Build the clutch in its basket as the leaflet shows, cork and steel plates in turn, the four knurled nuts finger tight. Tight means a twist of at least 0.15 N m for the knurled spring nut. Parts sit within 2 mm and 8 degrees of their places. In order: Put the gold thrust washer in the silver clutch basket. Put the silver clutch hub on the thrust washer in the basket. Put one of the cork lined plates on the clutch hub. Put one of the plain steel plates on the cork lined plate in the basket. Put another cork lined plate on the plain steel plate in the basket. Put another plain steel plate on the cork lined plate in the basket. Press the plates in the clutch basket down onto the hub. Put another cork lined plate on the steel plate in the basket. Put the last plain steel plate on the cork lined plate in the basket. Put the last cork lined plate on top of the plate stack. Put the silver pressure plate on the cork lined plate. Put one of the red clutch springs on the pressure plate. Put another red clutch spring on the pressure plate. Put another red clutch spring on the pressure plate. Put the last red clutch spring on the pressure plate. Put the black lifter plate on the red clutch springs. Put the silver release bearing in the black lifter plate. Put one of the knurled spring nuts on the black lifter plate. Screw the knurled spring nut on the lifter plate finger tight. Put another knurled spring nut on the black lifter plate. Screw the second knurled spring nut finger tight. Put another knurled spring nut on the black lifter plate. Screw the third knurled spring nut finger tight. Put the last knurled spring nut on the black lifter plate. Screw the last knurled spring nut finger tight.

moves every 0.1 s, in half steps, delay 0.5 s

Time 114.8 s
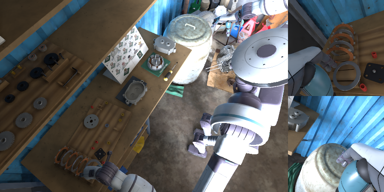C564 R643758515500600500432500573119t521486652i530630654m506630655e726625444 L416774256499600500600501505113t521509653i534375655m509376655e541743201

L500500500500538500500
L500500502500538500500
L500500502502538498500
L498500502502540498500
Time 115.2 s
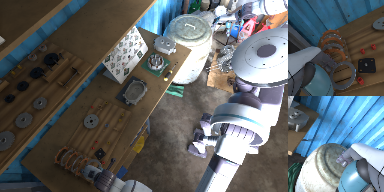C564 R643758515500600500432500573119t521486652i530630654m506630655e726625444 L417774256499600500597501474114t521510653i534375655m509375655e543741199

L498500502500540500500
L498502502500538500500
L498500502500538500500
L496502503500538500500
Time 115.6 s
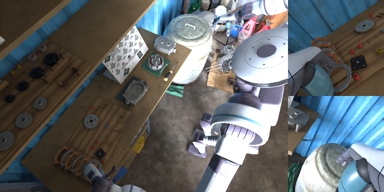C564 R643758515500600500432500573119t521486652i530630654m506630655e726625444 L418774256499600500585501448114t521510653i534375655m509375655e542739199

L494502503500540500500
L495502505500540498500
L493500505500538498500
L491500506498538498500
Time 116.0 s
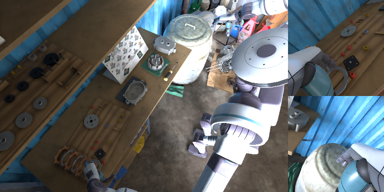C564 R643758515500600500432500573119t521486652i530630654m506630655e726625444 L417774257499600500570501428114t521510653i534375655m509375655e539738200

L489502506496538499500
L487502508496538499500
L486504511496538499500
L482502511496538499500
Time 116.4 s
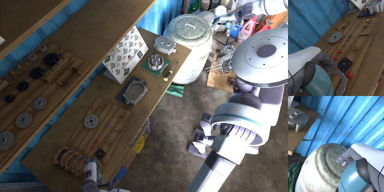C564 R643758515500600500432500573119t521486652i530630654m506630655e726625444 L416774258499600500543501410114t521510653i534375655m509375655e532738204

L480504512496538499500
L480504512494538501500
L480504512494540501500
L480504512494538499500
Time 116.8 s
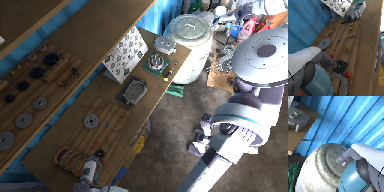C564 R643758515500600500432500573119t521486652i530630654m506630655e726625444 L414774259499600499520499402114t521510653i534375655m509375655e523739212

L480504512494536499500
L482504511494532499500
L485502509496526501500
L491502504496516501500
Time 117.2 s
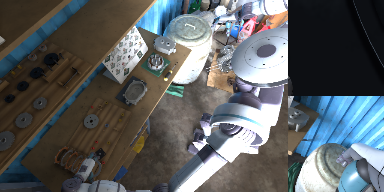C564 R643758515500600500432500573119t521486652i530630654m506630655e726625444 L410775261498600496489496401114t521510653i534375655m509375654e512738223

hold
L500500500
hold
hold
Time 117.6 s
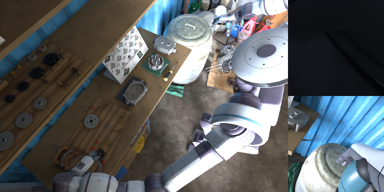C564 R643758515500600500432500573119t521486652i530630654m506630655e726625444 L406776264497600494464493407114t521510653i534375655m509375654e502736234

Le501490494
Le501478486
L500498500e502470479
Le502468477
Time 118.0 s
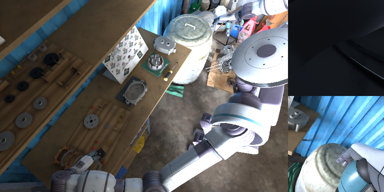C564 R643758515500600500432500573119t521486652i530630654m506630655e726625444 L405776264496600493459492409114t521510653i534375655m509375654e500734237

Le500468480
Le501466482
Le499468484
Le501466484
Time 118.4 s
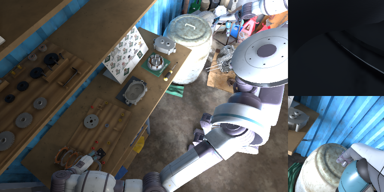C564 R643758515500600500432500573119t521486652i530630654m506630655e726625444 L405776264496600492460492409114t521510653i534375655m509375654e500732236

Le501468486
L500498500e500466488
Le498466490
Le499470492
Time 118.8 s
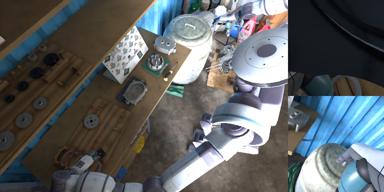C564 R643758515500600500432500573119t521486652i530630654m506630655e726625444 L405776264496600492460491409114t521510653i534375655m509375655e501726232

Le499472494
Le499470494
Le495472497
Le497470496
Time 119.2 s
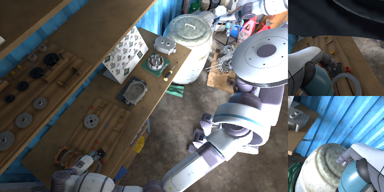C564 R643758515500600500432500573119t521486652i530630654m506630655e726625444 L405776264496600492460491409114t521510653i534375655m509375654e501719229

Le499470496
Le498470498
Le496474501
hold
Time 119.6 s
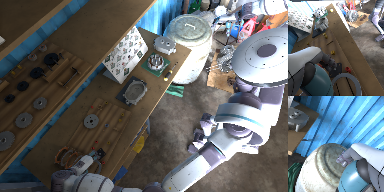C564 R643758515500600500432500573119t521486652i530630654m506630655e726625444 L405776264496600492460492409114t521510653i534375655m509375654e500712227

hold
hold
L500518502
L500534502
